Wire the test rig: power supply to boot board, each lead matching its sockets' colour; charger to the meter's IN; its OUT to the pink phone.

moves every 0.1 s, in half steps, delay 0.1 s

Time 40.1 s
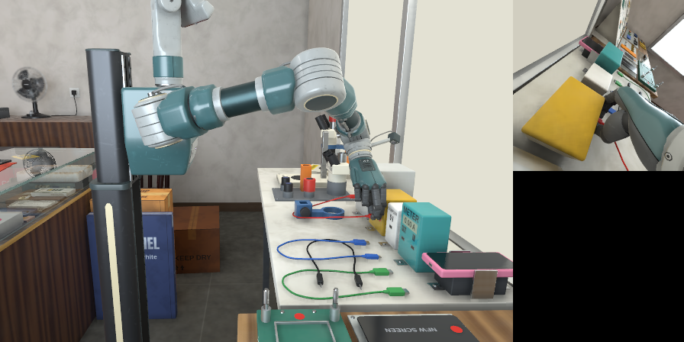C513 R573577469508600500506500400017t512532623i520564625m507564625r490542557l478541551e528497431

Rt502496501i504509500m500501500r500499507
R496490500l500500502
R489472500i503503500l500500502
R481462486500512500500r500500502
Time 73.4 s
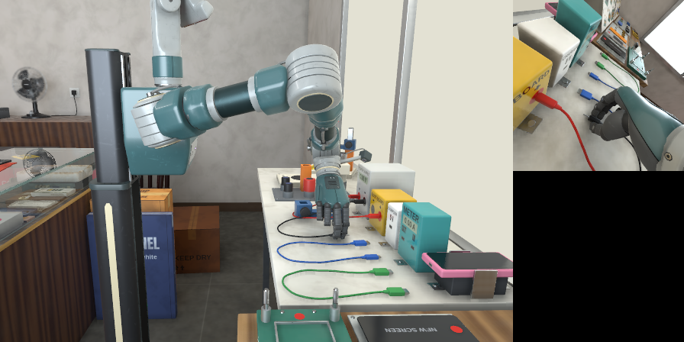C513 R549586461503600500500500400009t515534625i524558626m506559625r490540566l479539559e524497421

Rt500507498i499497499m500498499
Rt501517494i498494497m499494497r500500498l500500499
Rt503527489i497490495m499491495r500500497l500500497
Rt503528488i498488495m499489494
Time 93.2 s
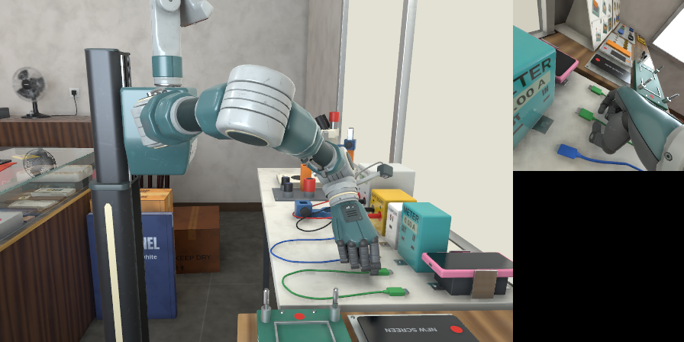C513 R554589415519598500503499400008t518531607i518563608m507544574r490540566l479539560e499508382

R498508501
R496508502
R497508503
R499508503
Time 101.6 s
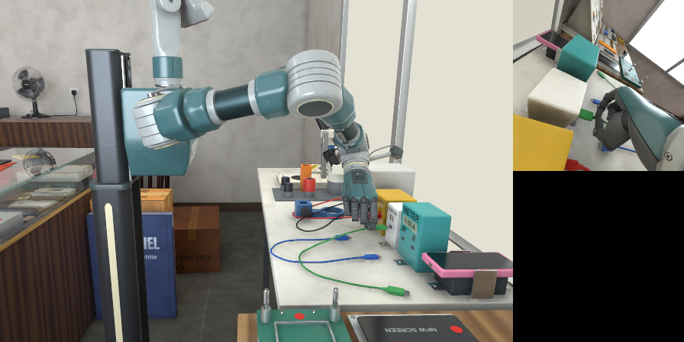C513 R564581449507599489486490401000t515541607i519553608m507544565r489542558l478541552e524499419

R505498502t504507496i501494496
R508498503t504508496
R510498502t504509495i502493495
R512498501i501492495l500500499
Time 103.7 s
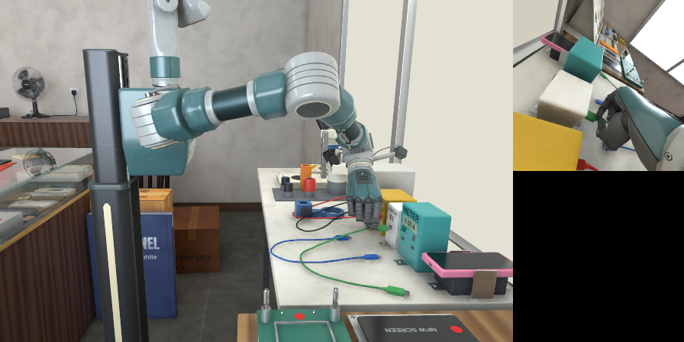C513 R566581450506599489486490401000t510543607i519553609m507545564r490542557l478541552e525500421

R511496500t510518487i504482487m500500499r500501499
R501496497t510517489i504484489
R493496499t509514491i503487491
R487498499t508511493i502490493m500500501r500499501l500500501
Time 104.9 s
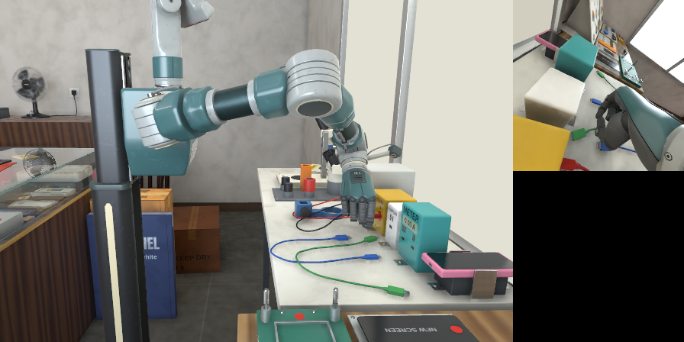C513 R563581449507599489486490401000t514542607i519551608m507543570r490540562l479539556e524499418

Rt503505498i500497498m500500497r500500497l501501498
Rt503503499i500498499m500500497r500500497l501501498
Rt503502499i500499499r500501498
Rm500500501r500500501l500500501
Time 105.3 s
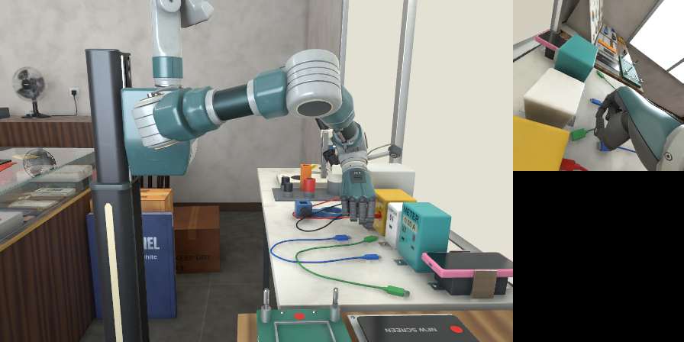C513 R563580449507599489486490401000t515542607i519552608m507543569r490541562l479540556e524499418

Rt503501499
Rt503502498
hold
Ri501499499m500500499r500501499l500500499
R497500503499494498500t502500499i500501499m499500500r500501500l501500500
R495502504501486497500t502494500i500507500m500500502r500500502l500500501
R495506504505472496500t502488501i499512501m500500504l500499503
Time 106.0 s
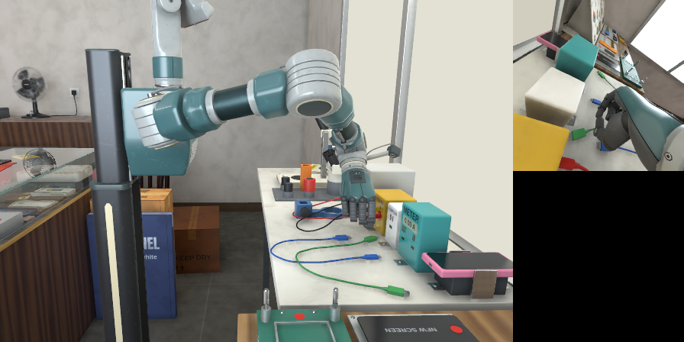C513 R563581449509599490491490401000t516540606i520554607m506543570r490541562l479540556e524498418

R496508506506462493500t501488502i499511501m500500504
R494508507506456493500t501493500r500500502l500500502
R494508507506454493500i499502500
R496510506506452493500t500500499
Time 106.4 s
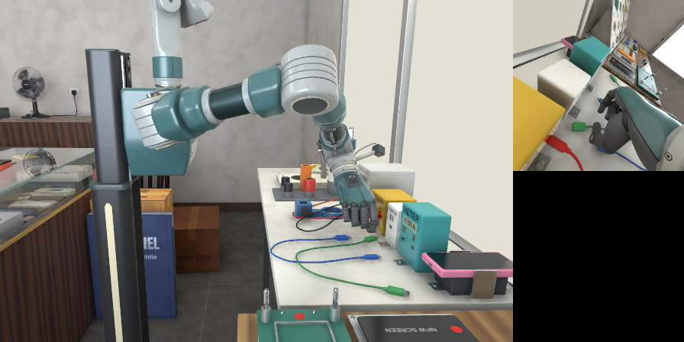C513 R562583451515599498520495402009t517530607i519565608m506543574r490541565l478539559e521497412

R496510506508452494500i499499500
R496510506507458497500e477520451
R496508506507466497500e479526457
R496512506505478498500t500501500e486518473
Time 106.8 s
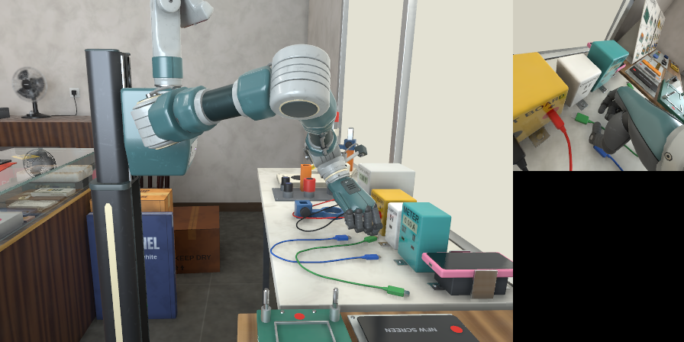C513 R562585452517598508548499412009t517530606i518564608m506543574r490541565l478539559e516500403

R497514508504488498500e496512491
R498512505
R499506503
R498500501
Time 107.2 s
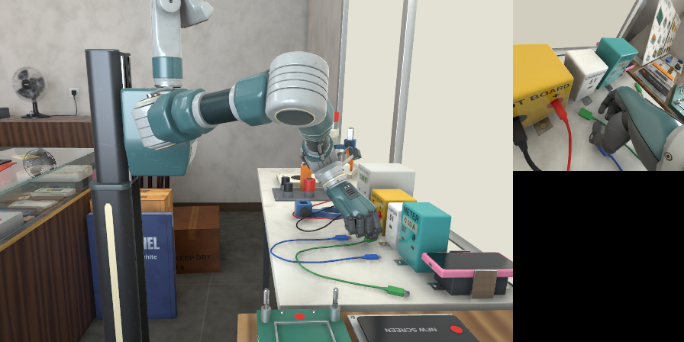C513 R562587453517598511553500415008t517531606i518564608m506543574r490541565l478539559e516501402

hold
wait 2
R498500501
R500504500497502499500
R503508497
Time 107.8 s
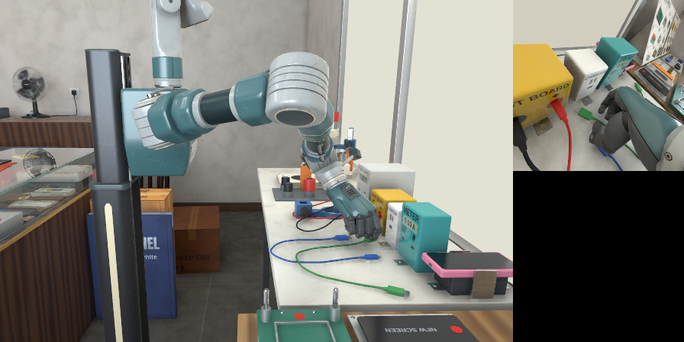C513 R562588453517598510552500415008t517531606i518564608m506543574r490541565l478539559e516501402

R503508497
R499508498
R498508501
R499510503
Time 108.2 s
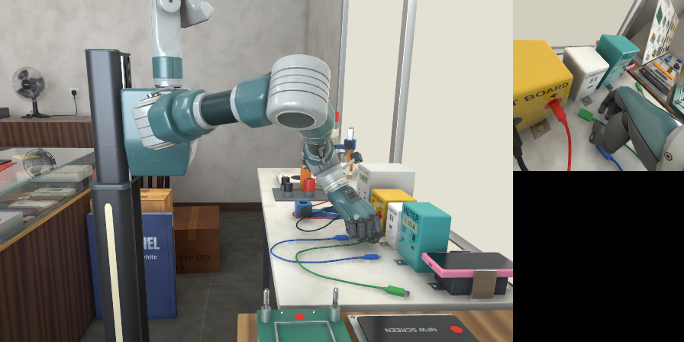C513 R562590452517598510552499415008t517531606i518564608m506543574r490541565l478539559e516503402

R499510503
R496510502e501516497
R498508501e499524494
R498510501e499526494
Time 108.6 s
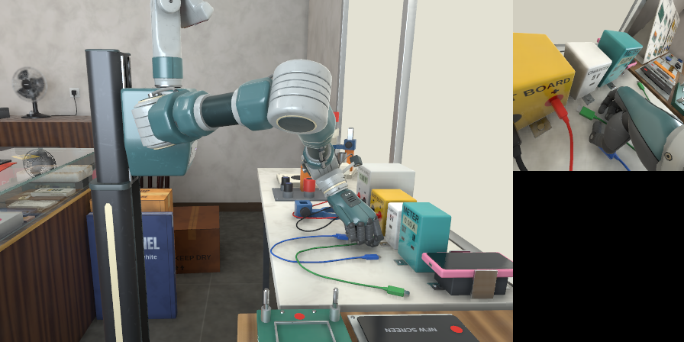C513 R562592452517598510552499415008t517531606i518564608m506543574r490541565l478539559e516505402

R498498501e500498500
Re501488506
hold
hold
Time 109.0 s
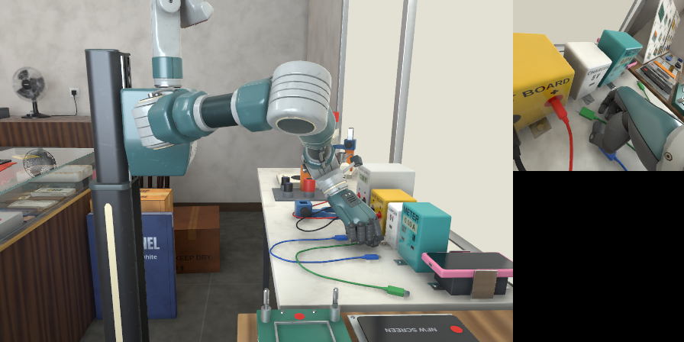C513 R562591452517598510552499415007t517531606i518564608m506543574r490541565l478539559e516505402

hold
hold
hold
R499500503t500504500i500495499
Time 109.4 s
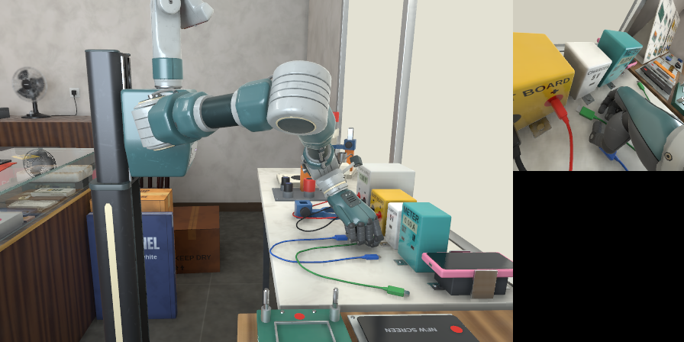C513 R562591452517598510552499415008t517531606i518564608m506543574r490541565l478539559e516504402

R502502504
hold
Rt500502499i500498499
Rt501506497i501494497m500500497r500500497l501500498
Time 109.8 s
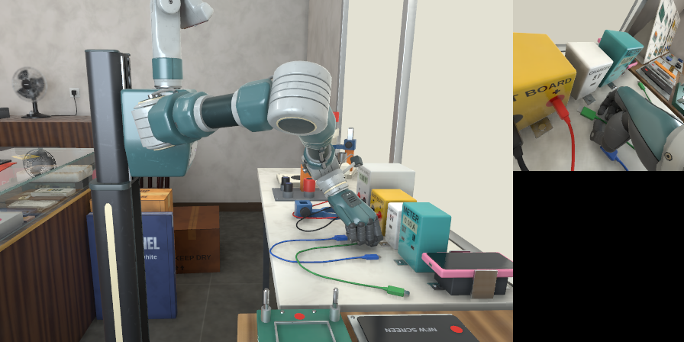C513 R563592453517598510552499415001t517535606i518559607m506543574r490541565l478539559e517505402

Rt501511494i502489494
Rt502514493i503487493m500500497l501500497
Ri502488494m500500497r500500497
R497496503500502500500t502512493m500500497l501500498
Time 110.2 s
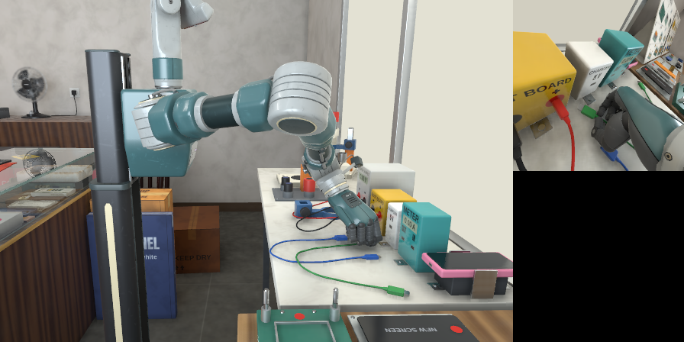C513 R563592452517598510552499415000t518540604i519555606m506543570r490541562l479539556e517505402

R496494502500504500500t502512493i503487493m500500497r500500497l500500498
R496488500498508501500t502513492i502486492m500500497r500500497l500500498
R491478500497518503500t502514492m500500497l500500498
R488470499496526506500i503486491m500500497r499501497l500501498
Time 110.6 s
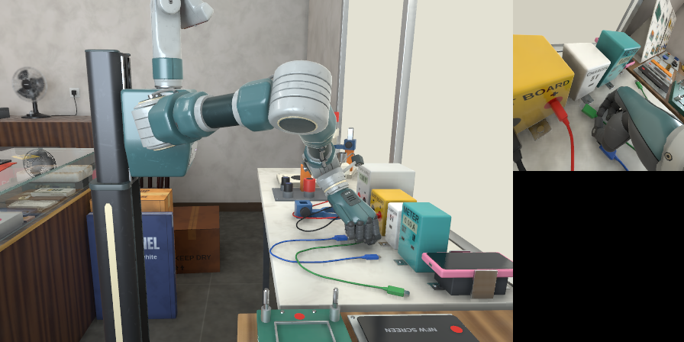C513 R562590452517598507546499411000t518540605i519554607m506543566r491541559l479540554e517504404

R488470499497530508500
R492476497497532508500t502515491i503485491m500501498l500501498
R494482496497532508500
R494484496496532511500i503485490m500501499r500501499l500501499
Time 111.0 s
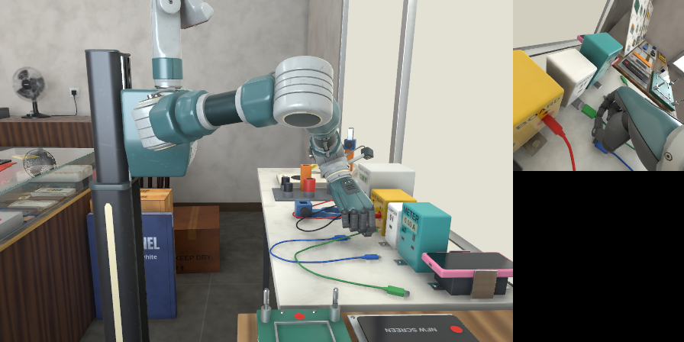C513 R560585451512599502525499403000t518540606i519554608m506544563r490541557l478541552e519502407

R495484498498532510500
R497484497498530510500t502516490r500502499
R497488497499526507500
R497490499499522507500
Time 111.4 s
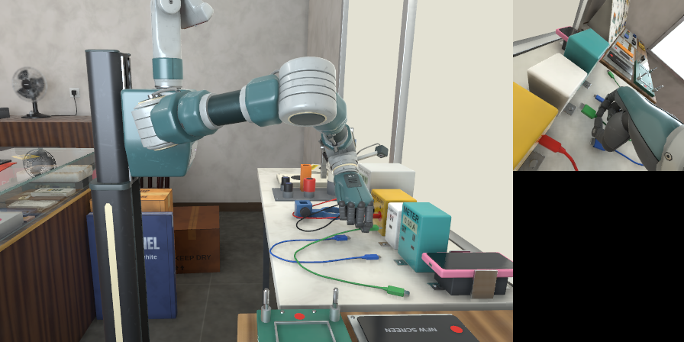C513 R560582450506600498504498400000t518540606i519554608m506544563r490543556l478542551e521502410

R497494499500516504500
R497494499499510503500
hold
hold
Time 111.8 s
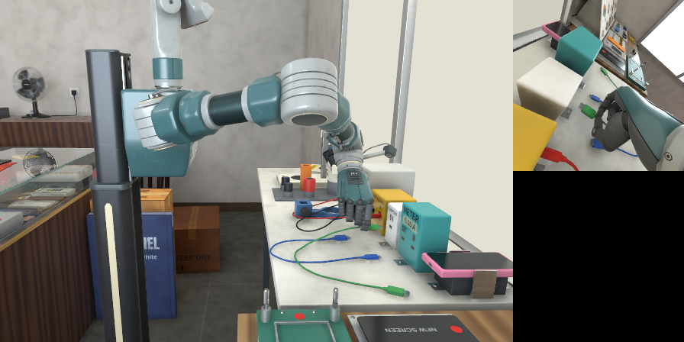C513 R559581449503600497496498400000t518540606i519554608m506544563r490543556l478542551e521502411

hold
R505500502503494501500
R514500503504488505500
R516498502504486505500
R514498503503488503500
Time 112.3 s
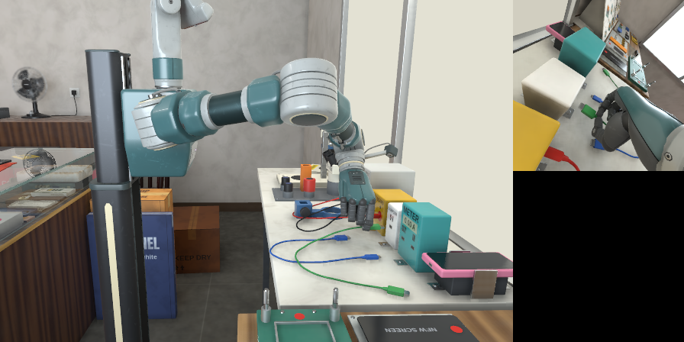C513 R561581449501600500501500400000t518540606i519554608m506544563r490543556l478542551e521502411

R510498502503490503500
R508498503503492503500
hold
hold
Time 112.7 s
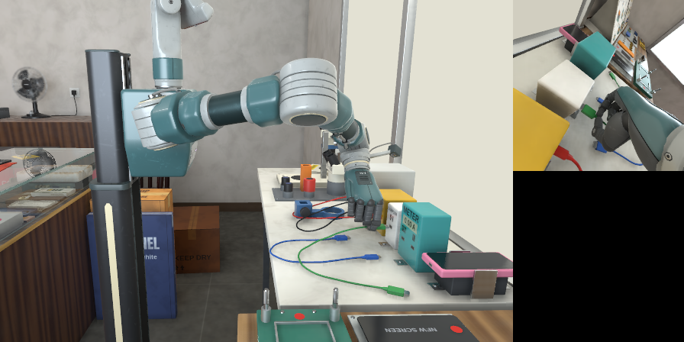C513 R564581450499600502508502400000t518540606i519554608m506544563r490543556l478542551e521502410

R498500501
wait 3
R499496503
hold
R502496504
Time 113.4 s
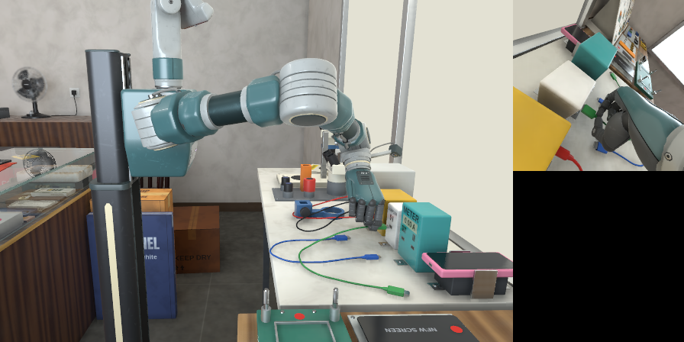C513 R564581450499600502508502400000t518540606i519554608m506544563r490543556l478542551e521502410

hold
R503498501
R503498501
R505498502
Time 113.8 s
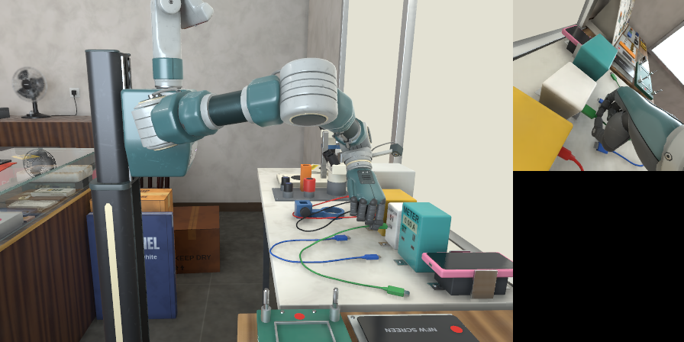C513 R565580450499600502508502400000t518540606i519554608m506544563r490543556l478542551e521502411

R506500504
R510500502
R512498503
hold
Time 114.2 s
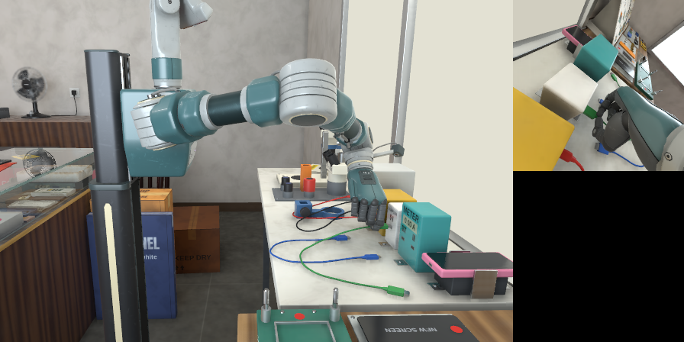C513 R565581449498600502508502400000t516540606i519554608m506544563r490543556l478542551e521503411

hold
R509498505t504516490i503484489m500501500
hold
hold
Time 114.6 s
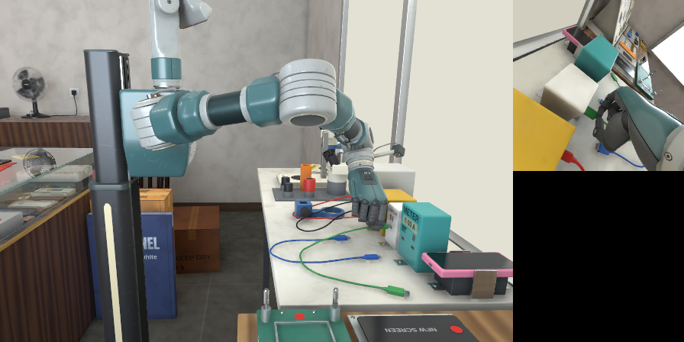C513 R565581450498600502508502400000t515540606i519554608m506545563r490543556l478542551e521503411

R503496503
R497496503
R493496503
R491498504
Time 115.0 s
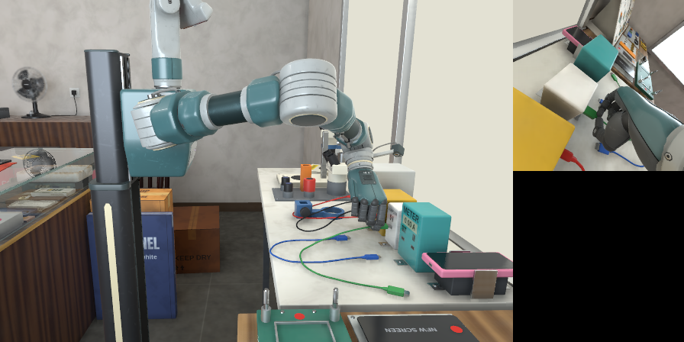C513 R565581450499600502508502400000t516540606i519554608m506545563r490543556l478542551e521503411

R490498502
hold
R496500500
hold
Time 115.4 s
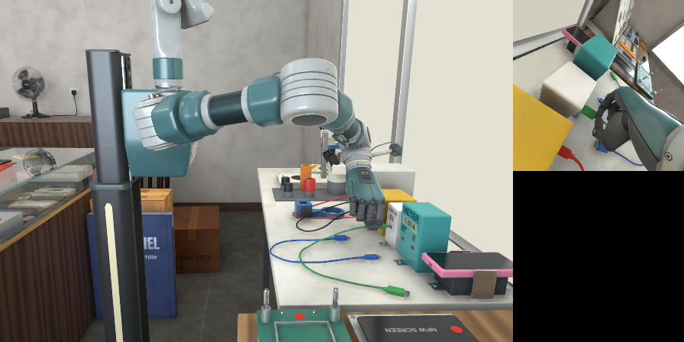C513 R564581450499600502508502400000t516540606i519554608m506545563r490543556l478542551e521502410

hold
R498500501
hold
hold
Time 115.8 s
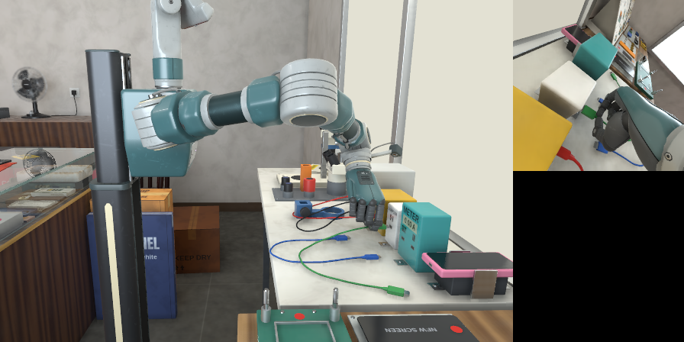C513 R564581450499600502508502400000t517540606i519554608m506545563r490543556l478542551e521503410

hold
R500498500
R501496497
hold
R500498500
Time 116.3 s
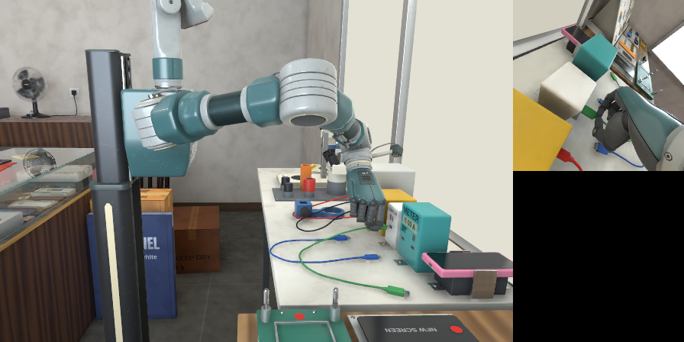C513 R564581449499600502508502400000t517540606i519554608m506545563r490543556l478542551e521503410

R501498502
R503498503
R505498502
R507500501
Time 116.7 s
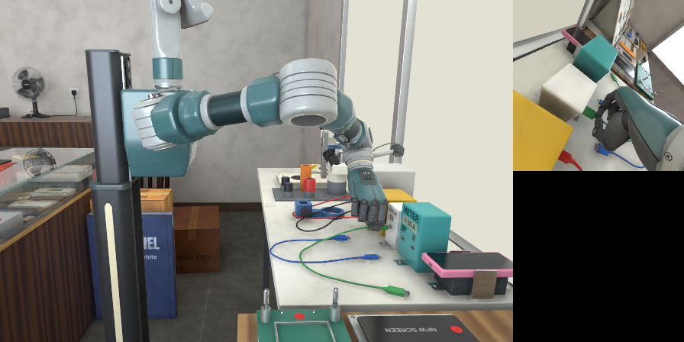C513 R565581449498600502508502400000t516540606i519554608m506545563r490543556l478542551e521503410

R508498503
R511498504
hold
hold
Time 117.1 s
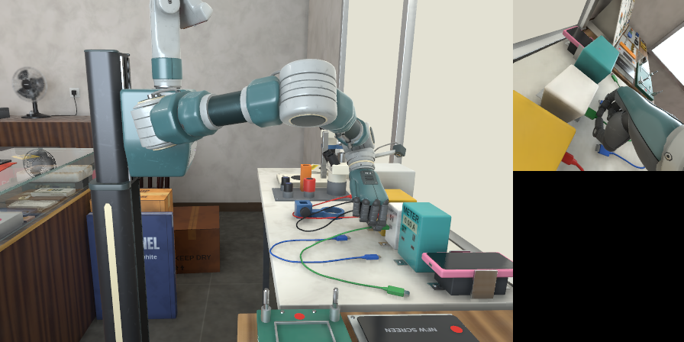C513 R566581449498600502508502400000t516540606i519554609m506545563r490543556l478542551e521503411

hold
hold
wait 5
R508498503
R512498503
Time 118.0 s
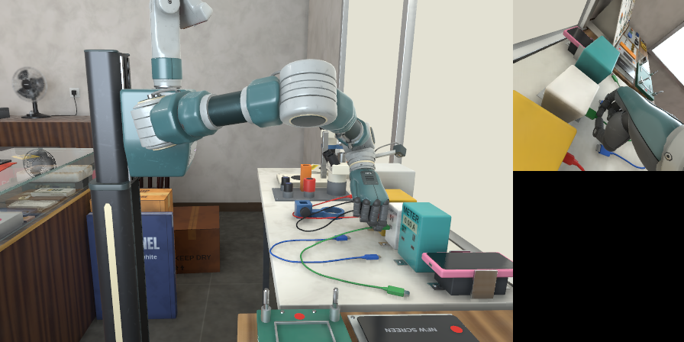C513 R566581449498600502508502400000t516540606i519554609m506545563r490543556l478542551e521503411

R515498504
R518496505t505517489i504483488
R519496505
R520496506
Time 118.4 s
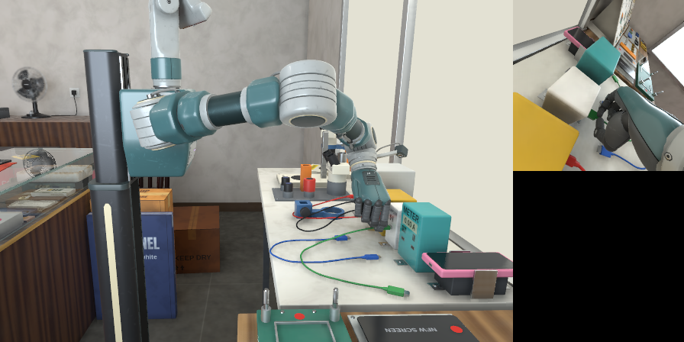C513 R567581449498600502508502400000t514541606i519554609m506545563r490543556l478542551e522503412

hold
R513498505
hold
hold
R505498502t506515490i504484489r500500501
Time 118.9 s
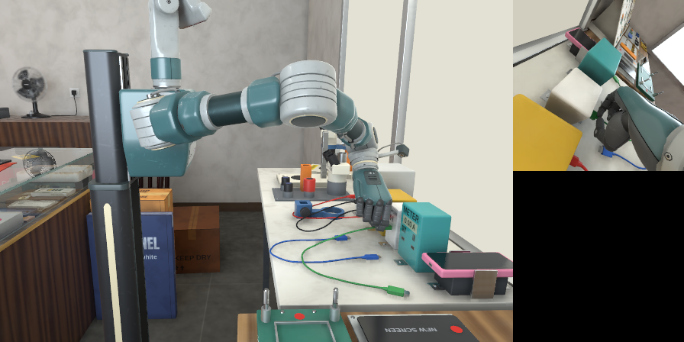C513 R568581449498600502508502400000t514541606i519554609m506545563r490543556l478542551e522503412

R498498501t505507495i502493494m500500503r500499502l501499503
R496498502t504497499i500503498m500497507r500498505l501498507
R496498502t503493501i499506499m500498510r500497508l500498505
Rt503492501i499507500
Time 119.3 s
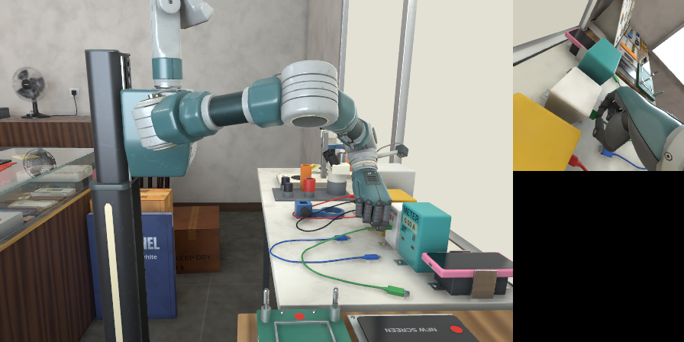C513 R568581449499600502508502400000t517538606i519557607m506543570r490541561l478540557e522503411

Ri499506500m500500502r500499505l500500502
Rt500497500m500501502r500500502
Rt499500500i499500500
Ri500499501r500500501l501500501
